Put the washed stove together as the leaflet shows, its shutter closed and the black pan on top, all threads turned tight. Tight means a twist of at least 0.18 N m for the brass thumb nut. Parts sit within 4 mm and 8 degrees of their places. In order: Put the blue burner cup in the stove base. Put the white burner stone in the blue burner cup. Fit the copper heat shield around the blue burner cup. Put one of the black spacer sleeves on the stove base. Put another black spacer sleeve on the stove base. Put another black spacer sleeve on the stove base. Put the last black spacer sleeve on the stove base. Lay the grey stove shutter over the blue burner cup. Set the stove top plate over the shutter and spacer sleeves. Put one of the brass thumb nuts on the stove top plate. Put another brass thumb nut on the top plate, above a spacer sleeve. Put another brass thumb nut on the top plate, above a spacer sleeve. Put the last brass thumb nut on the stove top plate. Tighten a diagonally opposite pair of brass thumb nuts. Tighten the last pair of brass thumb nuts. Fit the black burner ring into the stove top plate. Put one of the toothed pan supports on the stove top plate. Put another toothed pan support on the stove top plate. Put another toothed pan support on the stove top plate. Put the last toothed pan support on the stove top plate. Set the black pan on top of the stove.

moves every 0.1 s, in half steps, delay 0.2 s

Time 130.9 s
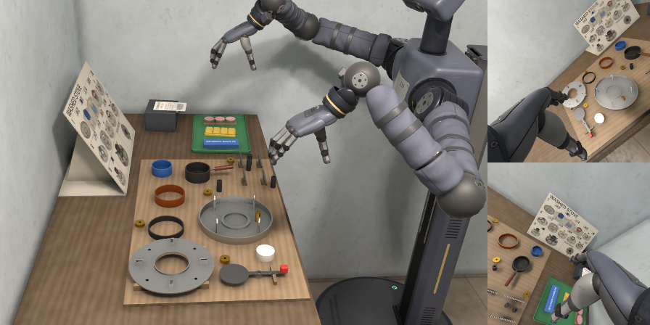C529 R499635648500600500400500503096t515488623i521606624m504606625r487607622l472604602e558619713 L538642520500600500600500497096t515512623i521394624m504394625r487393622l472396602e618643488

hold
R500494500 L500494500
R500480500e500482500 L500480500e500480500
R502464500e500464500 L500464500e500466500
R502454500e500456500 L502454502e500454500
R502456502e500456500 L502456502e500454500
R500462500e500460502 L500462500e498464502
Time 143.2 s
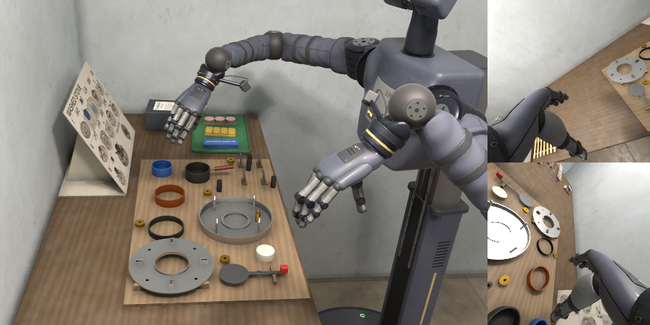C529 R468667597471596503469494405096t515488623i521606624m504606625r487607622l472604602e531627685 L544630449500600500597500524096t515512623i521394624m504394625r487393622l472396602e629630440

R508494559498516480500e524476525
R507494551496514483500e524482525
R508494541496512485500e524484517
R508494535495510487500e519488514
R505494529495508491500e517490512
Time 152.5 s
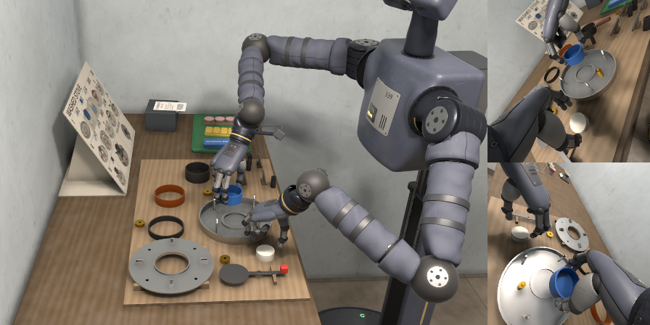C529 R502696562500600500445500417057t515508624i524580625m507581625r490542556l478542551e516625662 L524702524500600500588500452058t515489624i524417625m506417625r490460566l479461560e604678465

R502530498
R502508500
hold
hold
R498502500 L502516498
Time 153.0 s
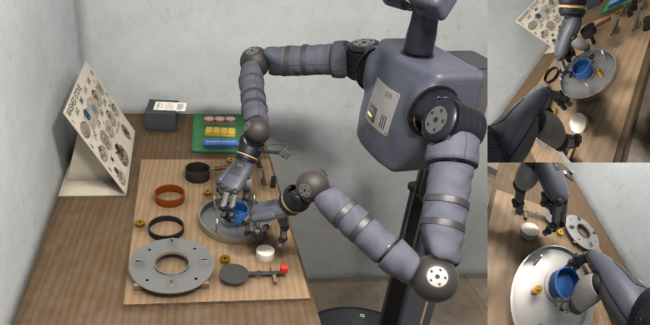C529 R505706559500600500444500417057t515508624i524580625m507581625r490542556l478542551e515634657 L524702524500600500588500452058t515489624i524417625m506417625r490460566l479461560e604678465

R496504498 L502534498t500496500i500504500m500504500
R498506498t501517499i498492500m500491499r500501500 L500538500t500495500i500505500m500505500
R500508498t501516499e498496496 L500532500t500495500i500505500m500505500
R500512500i499492499e500502496 L500518500t500496500i500505500m500505500
R500514500m500492498e502510498 Lt500496500i500505500m500505500
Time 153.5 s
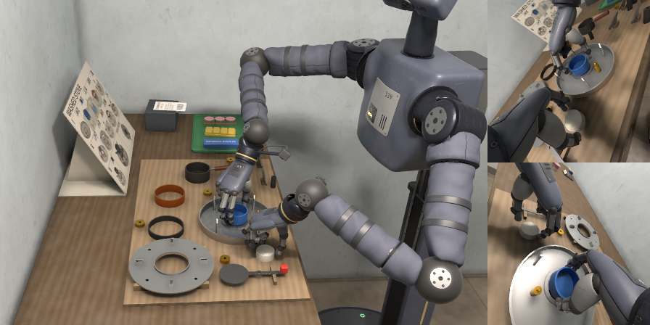C529 R505707558500600500444500417057t515508624i524581626m507581625r490543556l478542551e515635656 L524708524500600500588500452050t515486625i524421625m506421625r490460566l479461560e607679466

Re500504498 Lt500496500i500505500m500505500
R500504500 Lt500496500i500505500m500505500
R500502500 Lt500499500i500501500m500501500
Lt500494499i500502500m500502499l500500499
Lt501488498i499504499m500504498r500500497l501500497
Lt501485497i499507499m500507498
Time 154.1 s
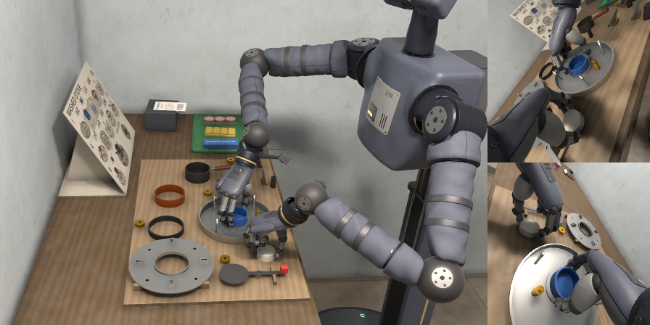C529 R505709558500600500445500417057t516508624i524580625m507580625r490543556l478542551e515635656 L524710524500600500588500452041t515483625i524427626m506427626r490460566l479461560e608679466

Rt500512500i499495500m500494499 Lr500500497l501499497
Rt500504500i500498500m500498500 Lt501485497i499508498m500508498r500500497l501500497
R500500500t500499500i500501500m500501500 L500498500l500500498
Rt500498500i500502500m500502500 L500482502r500500497l500500498
R500496502t500497500i500503500m500503500 L497460506
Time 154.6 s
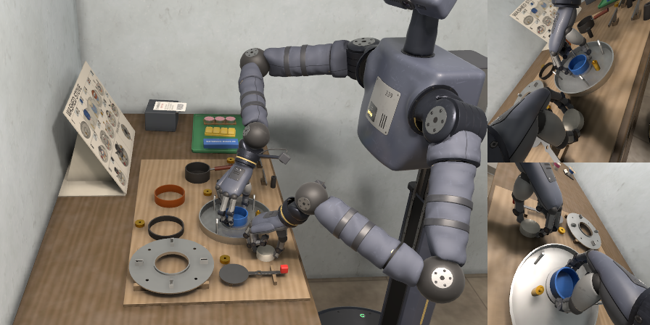C529 R505709558500600500445500417058t515507624i524581625m507581625r490543556l478542551e515635656 L524710524500600500588500452039t515480624i524427626m506427625r490460562l479460556e608679466

R500480502t500496500i500504500m500504500 L488440523i499508499r500499497l500499498
R494462503i500506500m500506500r500499502l500499501 L477430542
R466462517t500490500i500513500m500513500r500499504l501498506 L465438565
R436470533t500487499i500515500m500517500l500499504 L455454582r500499499l500499498
R413480547t500490499r500499506l500499503 L450474591
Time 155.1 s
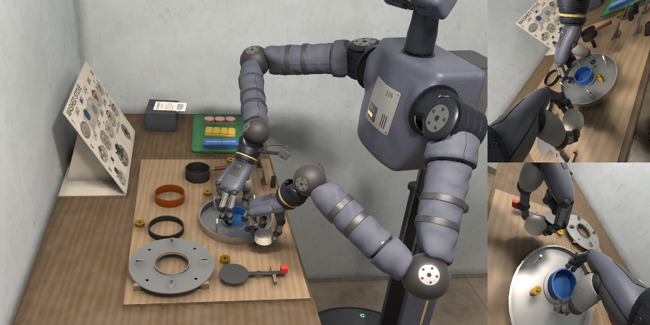C529 R504705559500600500444500417068t515503624i524586625m507586625r490543557l478541551e515633657 L522698528500600500588500452039t515481624i524427625m506427625r490459558l478460553e599679468

R400490554l500500502 L450492595
R396496555i500503500r500499504 L453512585r499499499
R396500555r500500502l501500502e503478510 L460530570
R400502552t500501500r500500502 L477538544
R409502547l500500502 L490538519
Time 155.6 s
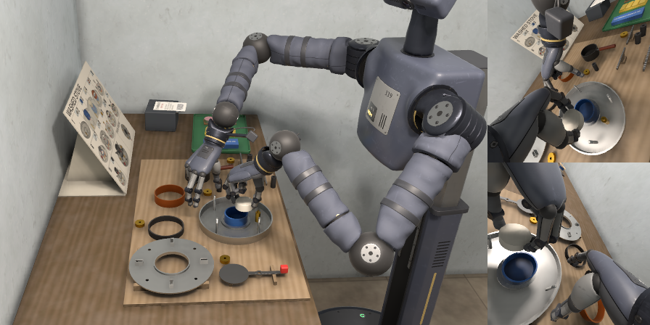C529 R481700571501600500444500417096t515490624i524602625m507603625r490541564l478540557e517625664 L509693553501600499588499452039t515481624i524427625m506427625r490458557l478459551e576681487

R430502537l500500502 L498524504
R451502527 L502508500
R474502513
hold
R502500500
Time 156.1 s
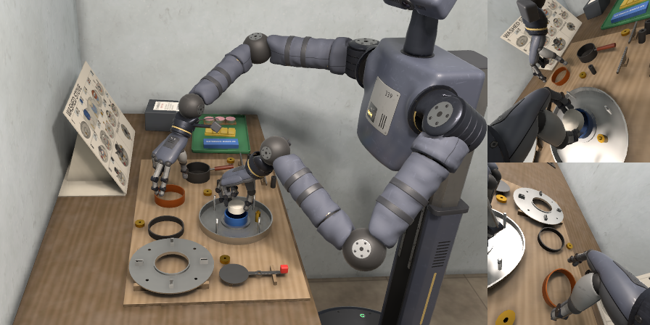C529 R458701583501600500444500417096t515491624i524603625m507603625r490541566l478539559e517626663 L505700559500600500588500452039t515481624i524427625m506427625r490458556l478459551e575683492

hold
L500500500
hold
R500510500 L500502500
R500528500 L500504498502500502500
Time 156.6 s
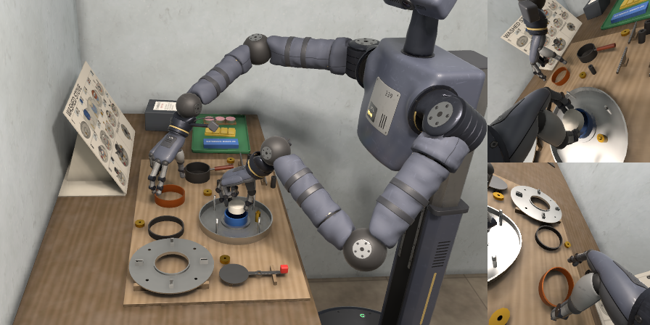C529 R457701584500600500444500417096t515491624i524603625m507603625r490541566l478539560e516626663 L505700559500600500588500452039t515481624i524427625m506427625r490458556l478459551e576683492

R502540500t500508501i500495500m500495500 L500506498
R500540500 L500506498502500502500
R500530498t500507500i500496500m500495500 L500510500
R500512498t499504500i500495500m500495500 L500510500
Rt499500500i500495500m500495500 L500510498
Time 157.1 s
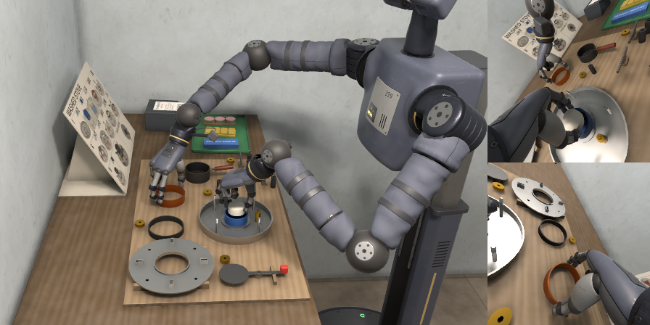C529 R457709584501600500444500417086t516498625i524598625m507599625r490541566l478539560e516630662 L505701559499600501588502452039t515481624i524427625m506427625r490458556l478459551e577684492

Rt500504500i500499500m500499500 L500510498
Rt501512501i500499500m500499500r500500499l501500499 L500508500t500486497r500499499
Rt501518501i499497501m500496500r500500497l501500497
Rt501517501i499493501m500492500
Ri499490501m500490500r500500497l501500497
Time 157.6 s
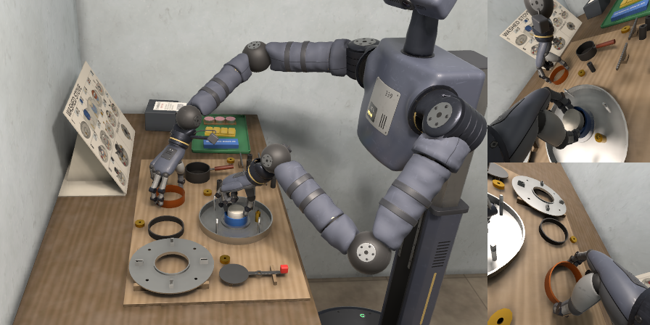C529 R458710584500600500444500417082t515500624i524597625m507597625r490541566l479539559e516631661 L505704559499600501588502452039t515481624i524427625m506427625r490457556l478459551e578684492

R500500500r500500497 Lt500493499i500504499m500504499
Ri499491501l500500498 Lt501500500i500499500m500501500
Rt500516500i499492501m500492500r500500497l500500498 L500498500t500501500i500498500m500498500
Lt500502500i500497500m500497500
Rr500501497l500501498 Lt500503500i500496500m500496500
Lt500506500i500494500m500494500r500501502l500501501
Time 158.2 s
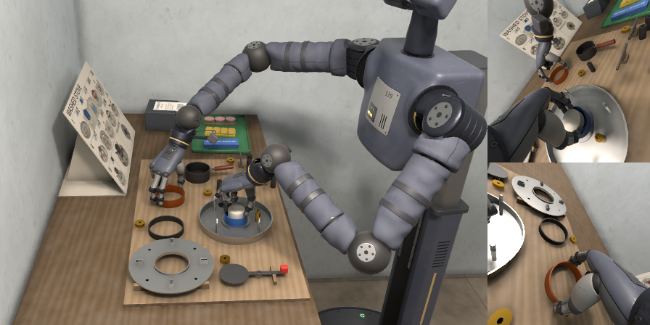C529 R457710584500600500444500417081t515501624i524596625m506596625r490540561l479540554e516631661 L505704559499600501588502452042t515483624i524426625m506426625r490457556l478459551e578684492

Lt500504500r500502506l501502505
Rr500501498l500501498 Lr500502506l501502505
Lr500503504l501502504
L502492500t500507500i500493500m500493500r500500504l500500504
L502480500t500515500i500484500m500484500
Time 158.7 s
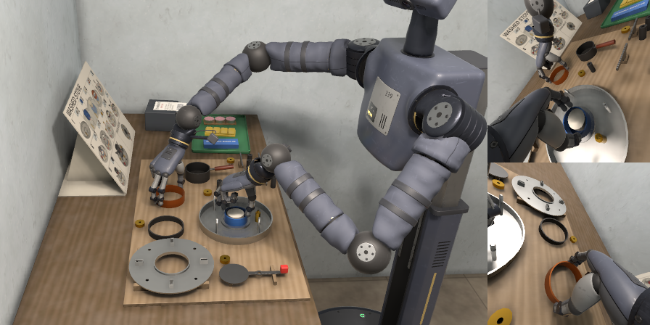C529 R457710584500600500444500417081t515501624i524596625m506596625r490542557l478541552e516631661 L505704559499600501588502452053t515488624i524419625m506419625r490459561l479461555e578684492

L498470500t500517501i500480500m500479500r500499503l501500502
L496468502t500515499l501500501
L491476507t500508499
L483484512
L476492516498500498500
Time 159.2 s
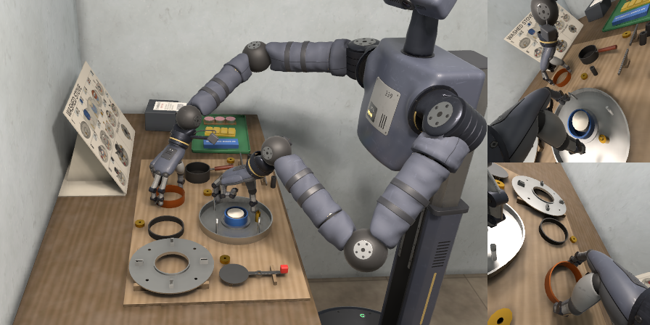C529 R458710584500600500444500417081t515501624i524596625m506596625r490542556l478541551e516631661 L505698559499600501588502452093t515506624i524398626m506398626r490460565l479461559e576683492

L474498517
L472500517
L472500517
L476504516500500500500i500499500
L483516512
